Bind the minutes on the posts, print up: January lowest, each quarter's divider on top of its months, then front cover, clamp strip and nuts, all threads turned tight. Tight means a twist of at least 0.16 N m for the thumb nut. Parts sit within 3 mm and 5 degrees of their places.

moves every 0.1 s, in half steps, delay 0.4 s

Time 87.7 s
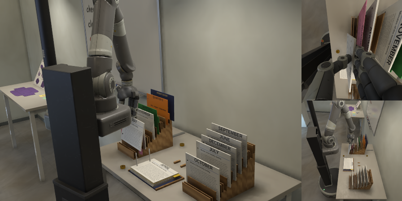C517 R460655701498600499582502557000t500489675i530511689m500510689r470510689e450500655

R556496438481500526500
R553500442481498526500
R551502446478498528500
R549506450478500528500
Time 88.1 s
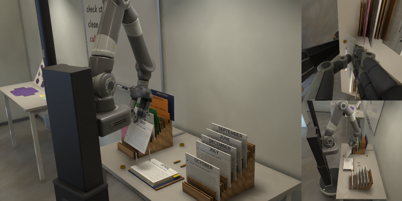C517 R474653685477596485579528554000t500489675i530511689m500510689r470510689e461501653

R548510455478500528500
R543516461478500528500
R536520468478500528500
R529526477478498530500
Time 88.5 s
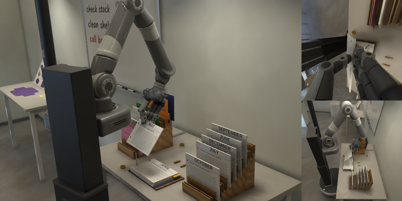C517 R485652672457586471571552549000t500489675i530511689m500510689r470510689e475507656

R524532487478498530500
R516540498478500528500
R511544507478500528500
R507552511480500530500
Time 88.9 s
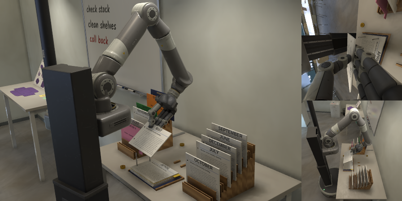C517 R494656664440569459557572539000t500489675i530511689m500510689r470510689e492521663

R504558513480500530500
R503562510481500524500
R503564508485500520500
R501554504490500513500
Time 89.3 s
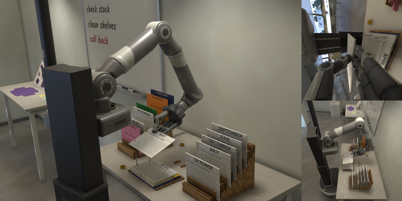C517 R497664664427546450538589526000t500489675i530511689m500510689r470510689e505543671

R500540502495500505500
R498520500
R498506500500500500500
R500500500
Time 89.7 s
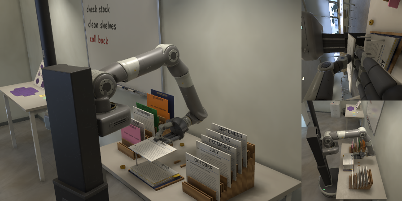C517 R498678666420526445521597515000t500489675i530511689m500510689r470511689e514571676

hold
hold
R500508502498500504500
R500516502495498505500
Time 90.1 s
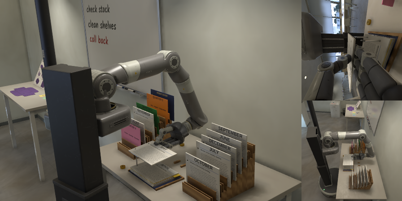C517 R498682666420524445520597513000t500489675i530511689m500510689r470511689e514578677

R500520502495498505500
R498520504497498506500
R498516502
R500514500
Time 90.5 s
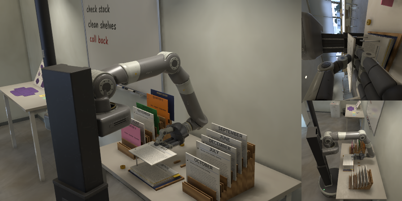C517 R498683666420522444518597513000t500489675i530511689m500510689r470511689e515580677

R504510500
R506508503
R504506502
R498506500
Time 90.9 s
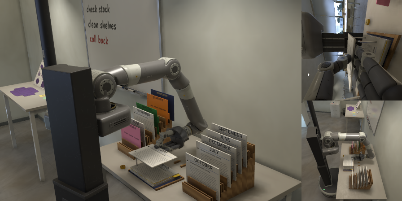C517 R497686667420519443515598511000t500489675i530511689m500510689r470511689e515587677

R498504500
hold
hold
hold
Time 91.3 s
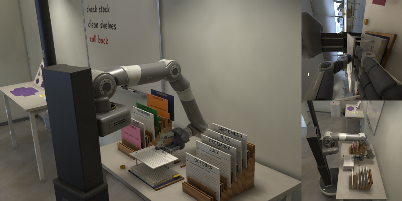C517 R498689667420519443515598511000t500489675i530511689m500510689r470511689e515590677

R500512498500500498500
R498526498503500494500
R498532498505500493500
R498534500505500493500
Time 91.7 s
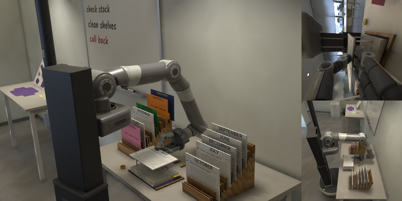C517 R498689667420519443515598511000t500489675i530511689m500510689r470511689e515590677

R498532500505500493500
R500526500503500494500
R500514500502500496500
hold
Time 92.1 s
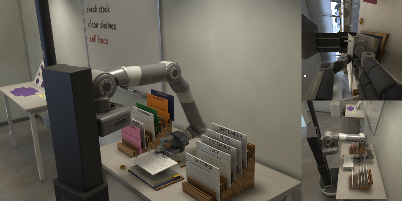C517 R498695667421524444519597514000t500489675i530511689m500510689r470511689e515592677

hold
hold
R500500500t500493499i500499500m500499500r500499500
Rt500494498i500499500m500499500r500499500
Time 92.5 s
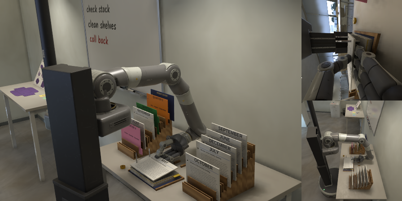C517 R498700667422528444523596516000t500489675i530511689m500510689r470511689e514594677

Rt500494498i500499500r500499500
Rt500494499m500499500
Rt500498501
Rt500500502
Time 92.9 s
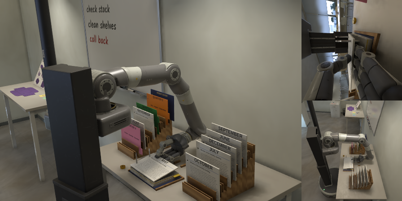C517 R498700667422528444523596517001t500486674i530511689m500511689r470511689e514593677

hold
hold
hold
R516498498
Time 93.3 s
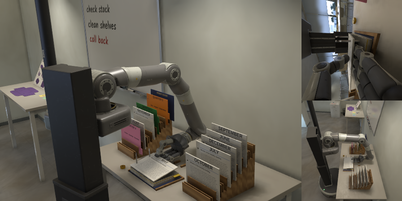C517 R498700667422528444523596516006t500481673i530511689m500510689r470510689e514593677

R533498494
R541500493
R541500495
R541500495
R539498493500500498500
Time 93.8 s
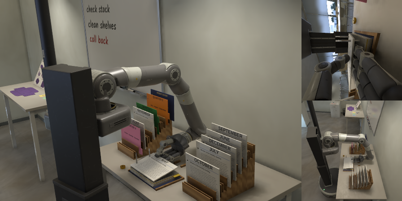C517 R499700667422528444523596516005t500482675i530511689m500510689r470510689e515594677

R533486494503500494500
R525472497507500491500
R519454494512500483500t500500501
R515442490515500478500t500499501
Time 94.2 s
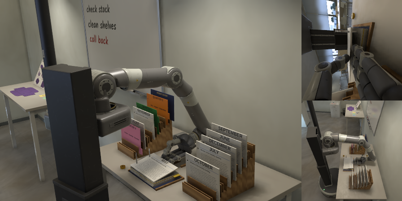C517 R508700665422528444523596516004t500482675i530510689m500509689r470509689e516598674

R518432486517500476500
R520428484519500474500
R522426483520500472500
R523426481518500472500
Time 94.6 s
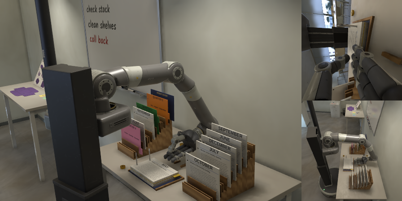C517 R514694664424537446530593521003t500482675i530510689m500509689r470509689e518587672

R523426481517500474500
R521426480519500474500
R521428480519500474500
R523428479517500474500
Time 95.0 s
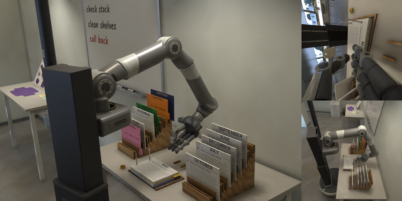C517 R519679661434559453548581534004t500481676i530510689m500509689r470509689e515557667

R523430479517500474500
R525432477519500474500
R525436473519500474500
R528440469517500474500
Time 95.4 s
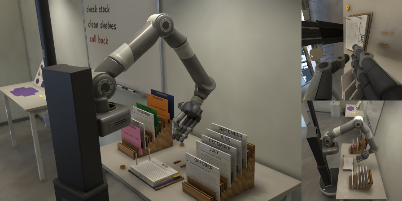C517 R524663656448577464563563544004t500481676i530510689m500509689r470509689e506531657

R532446470518500472500
R534450466520500472500
R537456462519500474500
R542464457517500474500
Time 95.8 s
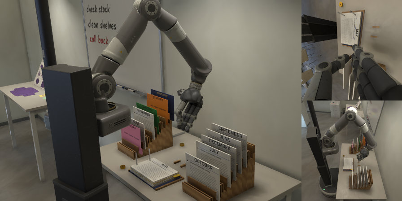C517 R530649651466591476574542552004t500481676i530510689m500509689r470509689e492512645

R548476453517500474500
R551488448519500474500
R555498442519502474500
R558506441517502474500
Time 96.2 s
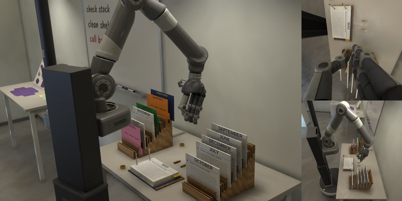C517 R537639645484598488580520556004t500481676i530510689m500509689r470509689e479501633

R553514444515500476500
R546518451515500480500
R532518466510500485500
R519520480505500491500
